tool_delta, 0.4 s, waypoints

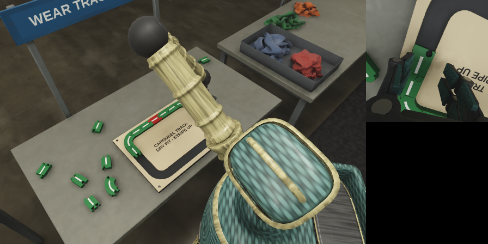R 85 1025 903, 0 100 0, -68 0 -74, 57. Base. Camera 1090, 0 78 63, 100 0 0

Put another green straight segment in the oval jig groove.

R440635496500500452500 B500500500
